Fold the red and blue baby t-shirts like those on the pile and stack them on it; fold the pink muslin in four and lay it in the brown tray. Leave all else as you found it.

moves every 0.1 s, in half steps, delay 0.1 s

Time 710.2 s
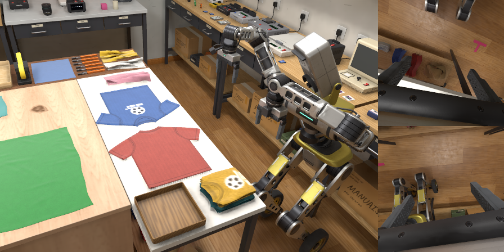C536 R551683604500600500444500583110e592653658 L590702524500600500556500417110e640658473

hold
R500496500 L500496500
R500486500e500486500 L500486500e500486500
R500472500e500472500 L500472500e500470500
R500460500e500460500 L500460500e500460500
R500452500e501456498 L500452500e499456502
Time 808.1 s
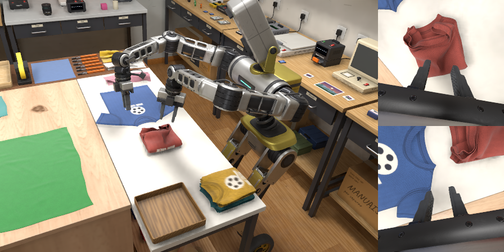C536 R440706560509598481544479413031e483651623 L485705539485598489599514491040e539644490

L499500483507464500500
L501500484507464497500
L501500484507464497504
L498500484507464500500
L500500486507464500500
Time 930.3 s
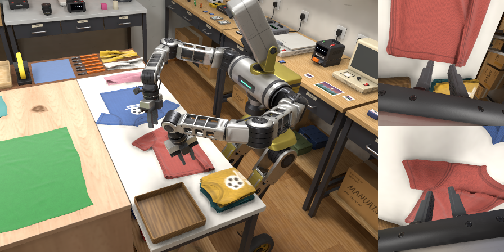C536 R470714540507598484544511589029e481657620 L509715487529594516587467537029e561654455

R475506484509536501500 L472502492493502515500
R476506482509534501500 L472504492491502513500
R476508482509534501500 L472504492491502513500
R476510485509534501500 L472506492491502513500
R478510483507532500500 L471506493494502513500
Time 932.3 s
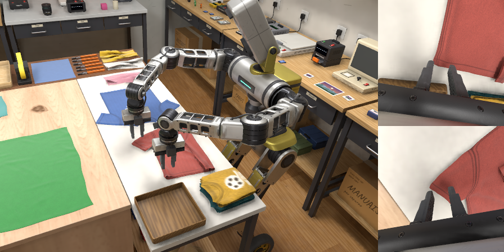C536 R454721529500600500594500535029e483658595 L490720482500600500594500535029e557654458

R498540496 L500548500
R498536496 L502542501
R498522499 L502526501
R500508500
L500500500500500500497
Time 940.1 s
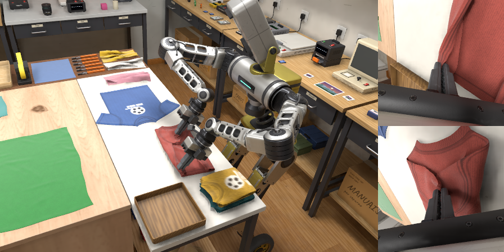C536 R496726544447582480576557530004e482651604 L502726487441578476572563529003e576659446

hold
hold
L500500500
R500500500500500500504 L500500500499500497504
R502498501501500498500 L500498500502502494500
R502496501500500496506 L500496500504502491507
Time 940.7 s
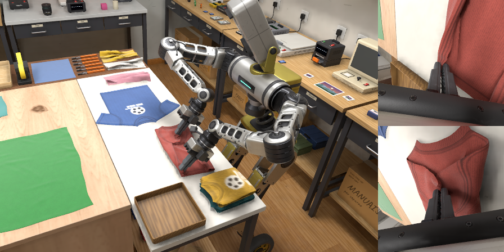C536 R496726544447582480576557530005e482651604 L503727487440576476571564528005e576660446

R502496501502500494500 L503496499504500486500
R502498501503500492505 L503498502504500486504
R503498502502500489500 L503498502507502485500e498482503
R506498502502500489500 L505498503508502484500
R508500503504500486500 L508500503507500481500
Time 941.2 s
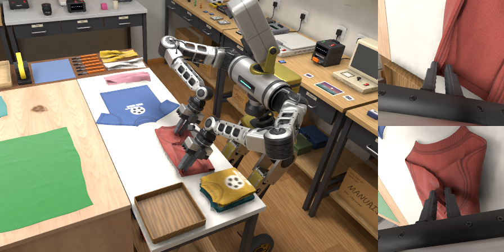C536 R497725544452586482580551531016e482651607 L503726487449584480578554530016e576656446

R509502504506500483503 L509504504510500478503
R511502505507500481500 L511504505511502476500
R514500504509500482500 L513502506511502476500
R514500504508502484500 L515502507510502478500
R514500504506502483500 L516500508509500479500
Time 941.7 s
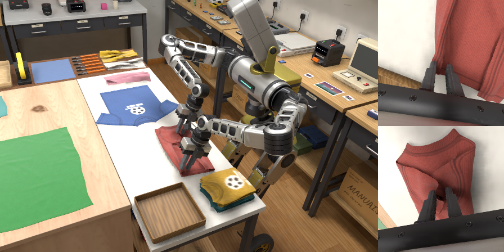C536 R500725545466593487587537534019e482650610 L506726488468594488588534533019e574654447

R513500506505500484500 L519500507506500483500
R513500506504500486500e502496504 L519500507504500486500
R513498506503500488500 L520500506503500488500
R511496505505500489500 L520500506503500488503
R508492505505500489500 L518498505504500491500
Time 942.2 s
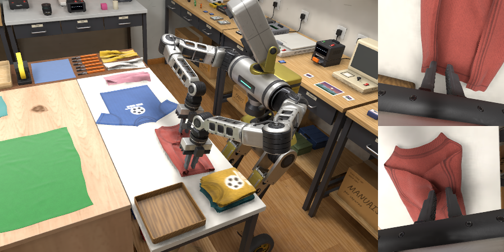C536 R504725547479597492591523535019e482650612 L511726490483598494592519534019e573653448

R506488502505500489503 L514492504
R502480501505500489500 L514484504501500498500
R502474501505500492500 L511476505e506482502
R500466500505500492500 L511468505
R502464501505500492500 L509466504500500500503
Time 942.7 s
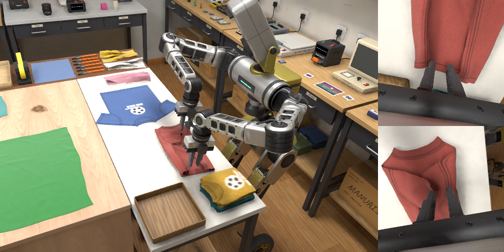C536 R505720547489599497593511535022e483648613 L516722492487599495593514535022e576650448

R502476501 L506478502
R500492500
hold
hold
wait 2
R492498497501496498500 L503500499497508501500
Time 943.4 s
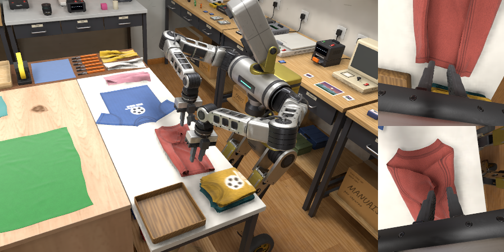C536 R505716547492600498593508535022e483647614 L517718492487599495593514535025e576649447

R483498496500490496500 L506500502496516500500
R480498494500486496500 L509500501494518501500
R480498494502484497503 L509500501494520501500
R478496493502482497500 L510500499494524501500
R477498492500480496500 L510502499493526503503
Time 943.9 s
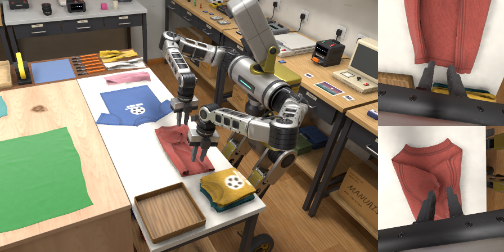C536 R501715546495600499590505544024e483648615 L518718492486599493596515522025e577649447

R475498491500480496500 L511502502492526502500
R476496489502478497500 L511500502492528502504
R476496489503478495500 L511500502492530502500
R475498487502476494500 L511502502492530502505
R475500487502474494500 L511502502492532502500e507492500
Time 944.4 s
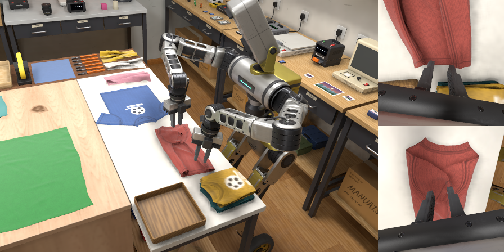C536 R494714543500600500578499563025e482651614 L522719492481598490598518492030e580649446

R476500489503474495500 L509502504492532502500
R476500485500470496500 L511502505490532501500
R478500479498466496503 L511504505488532500500
R481502471498464496500 L509502504488532500500
R483502463500464496500 L509502504488532500500
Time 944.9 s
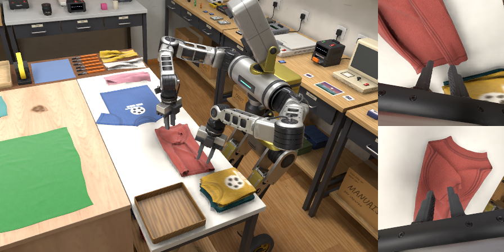C536 R488714539505600501557496582028e482653609 L524720493477596487591517461030e581647446

R487502458500464496500 L509504504488534500500
R489502455498462496500 L509506504489534498500
R494502451498462496500 L508504505489532498500
R499504450498464496500 L508504505490532501503
R504504450499464494500 L507504504490532501500
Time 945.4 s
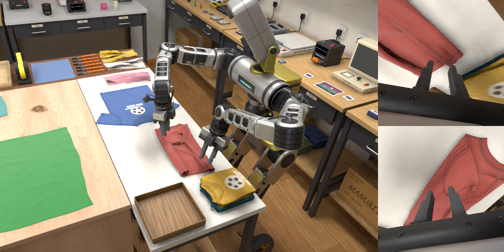C536 R485715527509600503525495597028e483656595 L527720495473595485574510433030e581647446

R508504450499464497500 L506506502488532500500e502494501
R514504452499466497500e518502445 L503506502491528499500
R519504455498470496503e519498453 L503504502493524500500
R523506453497474498500e519506455 L504504500494518498500
R526510448497476501500e524512449 L503504502494512498500
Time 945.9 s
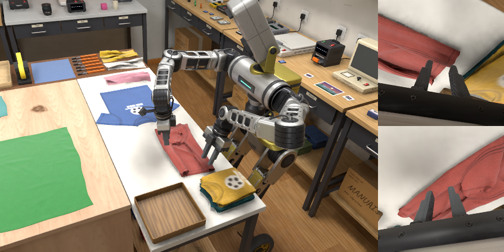C536 R488716515511599506496495600031e487657584 L528722495469594485555505417033e581647446

R528512445497478501500e528510445 L502504501496510500500
R531512444497478498500 L502504501497510501500
R533514445497480498500 L502504501498510499500
R533514445497482501500 L502504501497508498500
R534514448497484501500 L502504501496508500500
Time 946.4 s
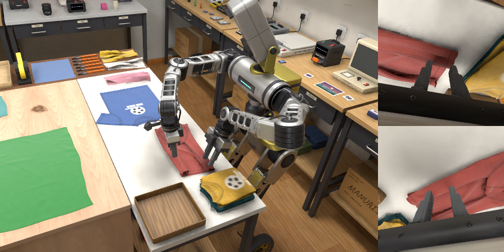C536 R496719499511599506473498596031e497661566 L529723496469594484545500411033e581647446

R532514450498484499500 L502502501497508501500
R529512455498486499500 L502502501498506499500
R527510462497488501500 L500502500498504499500
R517506478
L500500500500502500500
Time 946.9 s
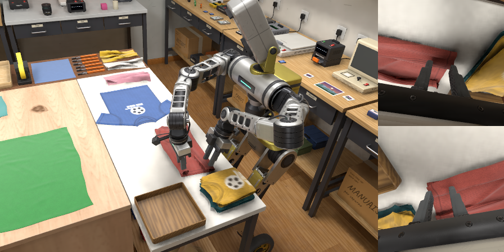C536 R504722487511599506461499592031e507664556 L529723496468593484540498409033e581647446

L500500500
hold
R500502500 L500502500
R499512502500498500500 L500510500
R498524506 L499518502
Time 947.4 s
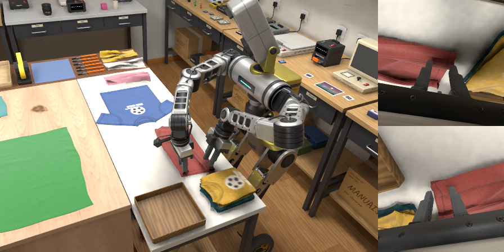C536 R504723486511599505460499592031e508665555 L529724496468593484540498408033e581647446

R499530509 L497520501
R500526507 L497520501
R500516504 L500514500500498500497
L500504500500498500496
L500500500500500500500
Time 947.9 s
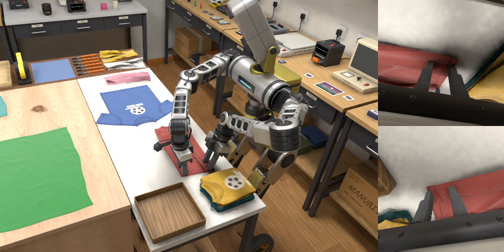C536 R504729488511599505460499592031e506667556 L529728496468593484540498409029e579650446

L500500500500500500503
hold
hold
hold
R500504500 L498502499
R500506500 L498506499
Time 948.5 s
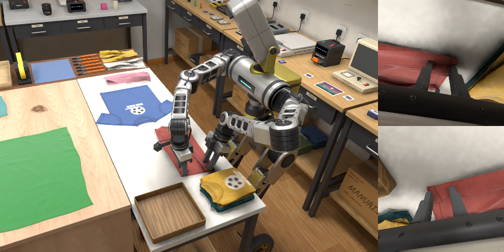C536 R504729488511599505460499592031e506667556 L529728496468593484540498409032e579650446

hold
R500504500
hold
R500506500
L498502499
R500504500 L498504499
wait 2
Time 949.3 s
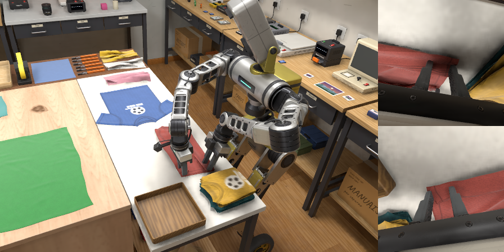C536 R504729488511599505460499592031e506668556 L528729496468593484540498409032e578650446

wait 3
R500504500500500500497 L500504500500500500496
R499504502 L499504502
R498504503500500500494 L498504503500500500497
R497504505 L498504503
R497504505501500498496 L498504503500500500495
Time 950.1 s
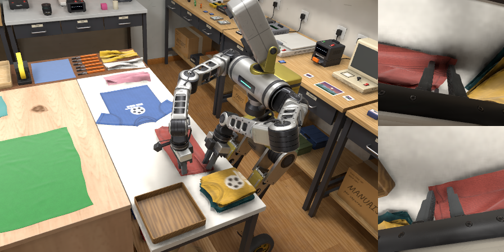C536 R504729488511599505460499592024e506667557 L528729496468593484540498409025e578650446

R497504505 L497506505
R497504505500500500496 L497506505500500500496
R497504505
R497506505500500500496 L498504503499500497497
R497506505 L497506505
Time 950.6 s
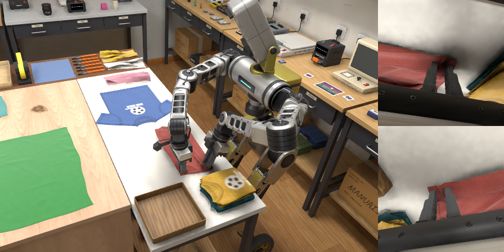C536 R504729490511599505460500591013e504667558 L528729497468593484541498409013e576650447

R497506505500500500494 L497506505500502500494
R497504505500500500494 L497506505500502500494
R498506503500500500495
R498506503
hold
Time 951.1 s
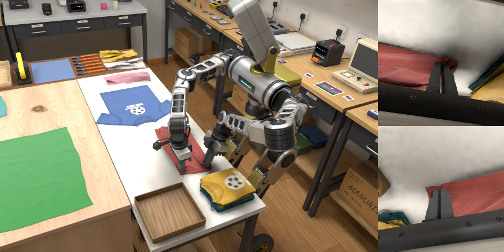C536 R503729490511599505460500591003e503667559 L527729498468593483540497408005e575650448

hold
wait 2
R492492505 L502494508
R486480507 L502480516503500499500
R481468511 L500468522502500501495
R483460515498502499500 L501462524
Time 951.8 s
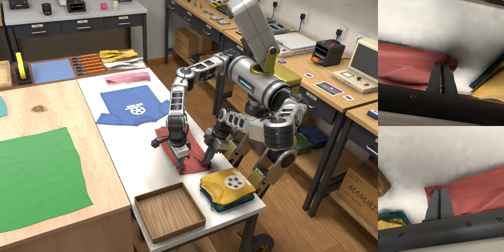C536 R501726492511599505460500592003e501665561 L527725501468593484540498408003e574648449

R483458522495502497500 L495458530498500499500
R483458530493500496500 L492456535497500498500
R482456536492500495500 L488458540495500497500
R480458539492500495500 L486458544495500497500
R479460541492500495500 L484460544495500497500
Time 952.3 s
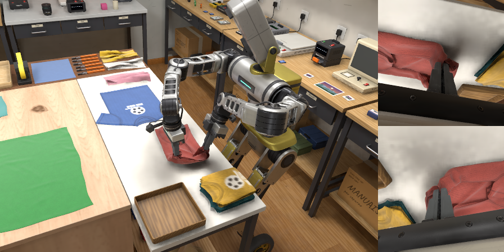C536 R497715499514599499461506592003e494660570 L526715510469593482540495408003e568642454

R480464542493500493500 L484464544495500497500e461466549
R480468542491500492500 L481468545493502496500
R481470545490502494500 L481470545493502496500
R482474543490502494500 L482474543492502497500
R484478540493500493500 L484478540494502498500
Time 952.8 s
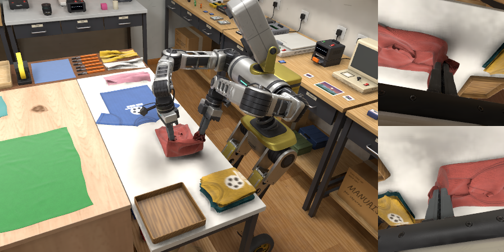C536 R491706511519598490462517591002e486657586 L521706522472593476539488409003e557634467

R486482534494500494500 L485482535495500497500
R489486528495502497500 L487486527497500498500
R495492516497500498500 L492492516
hold
hold
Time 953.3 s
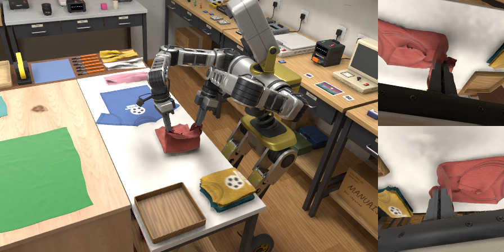C536 R489702518523596485463523590002e483657597 L518702529474593473538485409003e551631477

R500502500
hold
L500502500498500499500
hold
hold
hold
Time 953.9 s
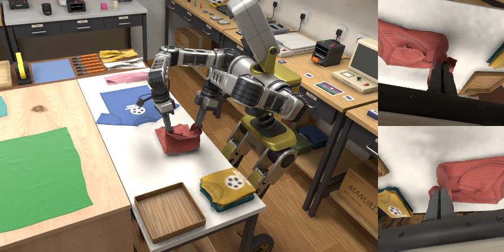C536 R489702518523596486463522590002e483657597 L518702529474593473538484409003e551631477

R494504513495502497500 L496504514497502498500
R487508527490502494500 L490508527495502497500
R483514537485500490500 L485514538491500496500
R484518540486500489500 L485518542489500495500
R482522543484500488500 L484522544489502495500
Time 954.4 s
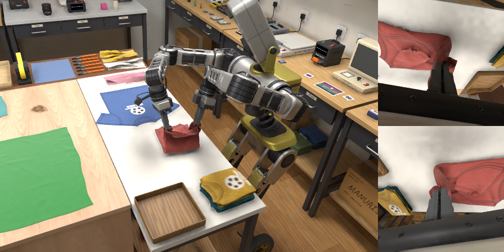C536 R486704523527594479464530589002e481660605 L516704534476592469537480409003e547631484

R481526545481500488500 L482526546489502495500
R481530545481500488500 L484532544489502495500
R482532543481500485500 L484534544490502494500
R484536540481500485500e510530559 L484536540490502494500
R485538538481498488500 L485538538490500494500
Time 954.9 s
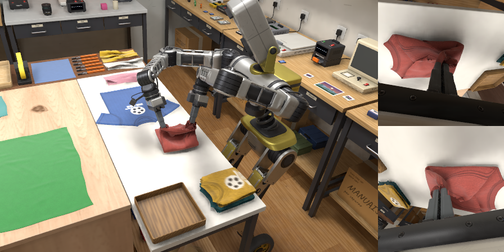C536 R482711535538586464469548582002e481670623 L512711546480590460535468412003e538637502

R486538534483498489500 L487538535492500495500
R489536528485498490500 L489538531493500496500e484544544
R489534524487498491500 L491536525493500496500e477584521
R493528519488500492500 L494530517495500497500e477620499
R496516509493500496500 L496518509e488586492
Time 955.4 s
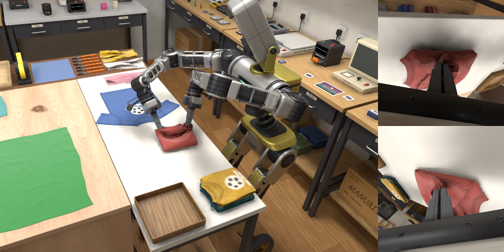C536 R478722544547574452474564572002e485679635 L508722555486587452533459415003e532657514

L499506502497500501500e497530501
R500500500
hold
hold
hold
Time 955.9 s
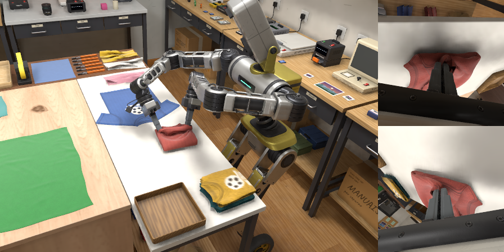C536 R478723545548573450475565571002e485679635 L508724556486586451533458416003e532661514

hold
R500500500500500500510 L498500499504500500510
L500500500506500502500
R499500502 L499500502505500503500
R499500502500500500504 L498498503505500503504
R498500503 L498498503506498502500
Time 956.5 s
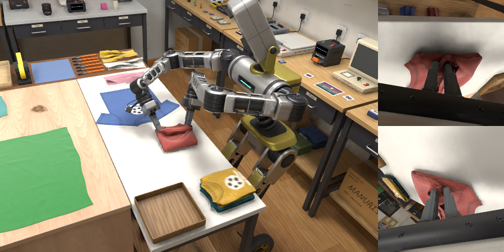C536 R478723545548573450475565571012e485679635 L508724556484587454533461414013e532661513

R498500506502498501500 L498498506508498503500
R495498511503500502500 L497498512509500504500
R492494516505500503503 L494496517510500506503
R489492521507500504500 L491494521512500508500
R486490522508500503500 L491492521513500506500
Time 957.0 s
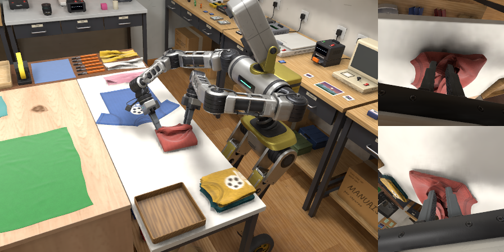C536 R476723547547574452473563573019e486678636 L507723559482590461535469412020e532661511

R488488519508500503500 L494490517513500506500
R490486515509500504500 L494488513511500505500
R493482515512498503500 L496480509508500505500
R491478513514498504500 L496474509508500505500
R492474509514498504500 L497470508511500505500
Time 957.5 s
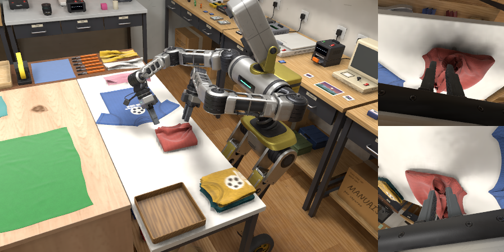C536 R473718552544580460471555578019e485674637 L505719563476593471537481409020e532659509

R495474508512498503500 L498470506509500504500
R497482505509498501500 L501480503
L501492503502500501500
hold
hold
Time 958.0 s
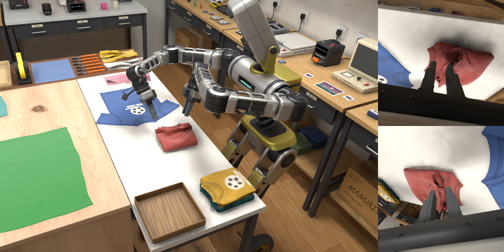C536 R472714554543584467469548582019e484671635 L505714565474594476537487408020e532657507

R501500498500500500503 L501500498502488504503
R502498497503498499506 L500500496507476507506
R502498497 L500498496509470508500
R502498497504498498504 L499498497509468508503
R502498497504498498500 L501498498508468510500
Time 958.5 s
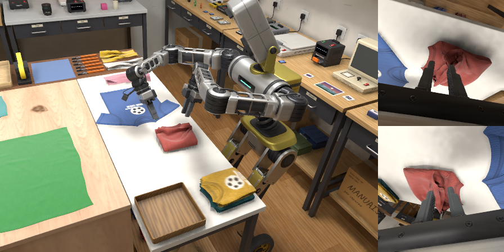C536 R472714553544584469468547582029e483671633 L505713564473593476553494416029e532658506

R502498497504498498503 L499498497508468510504
R502498497 L500498496509468508500
R502498497503498499503 L500498496509468508503
R503498495503498499500 L499498497508468510500
R503498495504498498503 L499498497508468510503
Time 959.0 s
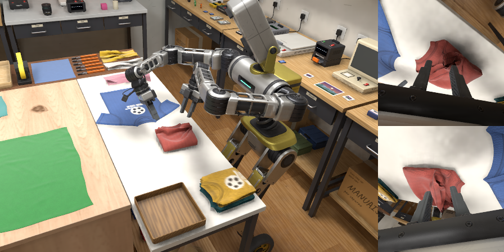C536 R473713553546584472468545583035e483671631 L505713563473593476574504433036e532658505

R502498497504498498500 L501500498511468509500
R502498497506498499503 L502500497511468509503
R503500495 L500500496508468510500e501494498
R503500495503498499504 L499498497508466510504e502486501
R502500497504498498500 L501498498510466511500
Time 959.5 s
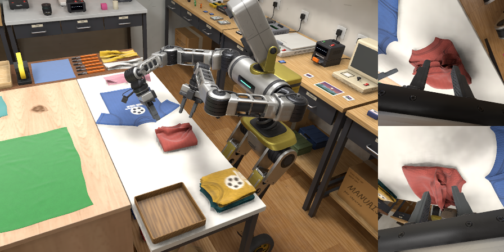C536 R474713551547585476467542584041e482670628 L505713562472593475590517459042e532658505

R502498497504498498503 L501500498510466511503
R503500495504500498500 L499500497509466508500
R505500496506500499504 L499500497509466508504
R504500498506498499500 L499500497508468510500e501492498
R502500497506498499503 L500500496510466511503e502476504
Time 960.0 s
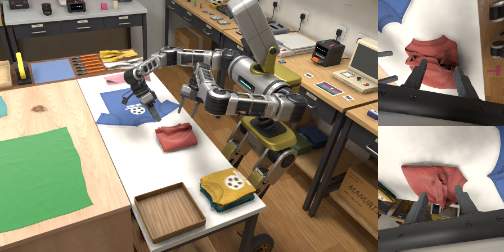C536 R475713550549585481467539586052e481670624 L505713561471592474596528495053e532657505

R503500495504498498500 L501500498510466511500
R505500496504498498504 L501500498508466510504
R505502496506498499500 L501500498508466510500
R505502496506500499503 L499500497510466511503
R505500496504500498500 L500500496510466511500
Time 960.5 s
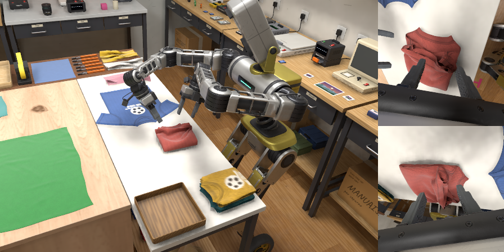C536 R476713549551585485466536587059e481669621 L505713561471592472590536525060e533655505

R505500496504498498504 L500500496508466510503
R504500498504498498500 L499500497508466510500
R504502498506498499503 L498500499510466511504
R505502496506498499500 L499500497510466511500e502488501
R503502495504498498500 L500500496508466510500e503476502
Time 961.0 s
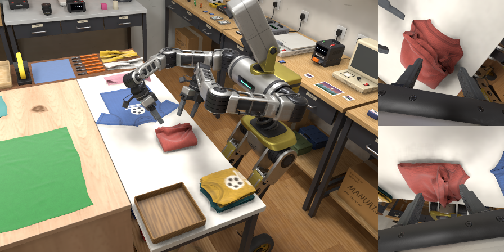C536 R477713548553584489465533588069e481669619 L505713560471591471573541555070e532656505

R502500497504500498500 L499500497508466510500
R504502498503500499505 L499500497508466510505
R504502498502500501500 L499502497507466512500
R504502498502500501500 L499502497509468513503
R504502498502500501500 L499502497509468513500
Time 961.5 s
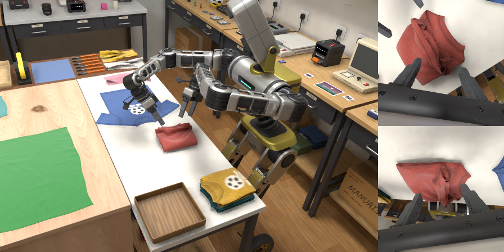C536 R478713547553584492465530589074e481669616 L505713559471590468544542580078e533654506

R502504497502500501505 L499502494508468510503
R502504497502500501500 L499504497508468510500
R502504497 L499506497507466512500
R504504498502500501500 L499506497507468512500
R503504499503500499504 L499504497508468510504
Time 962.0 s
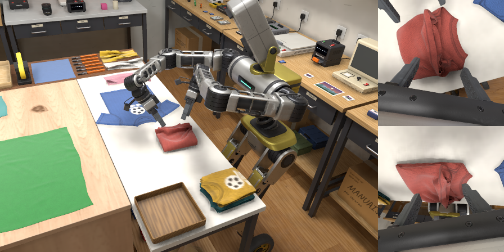C536 R479714547553585493465529589079e481669615 L505714558472590466512538592081e532656506

R501504498 L498504496508468510500
R501504498502500501500 L498506496507470512503
R502504497 L499506497507470512500
R504504498502500501505 L499506497508470510503
R503506499 L499506497508470510500
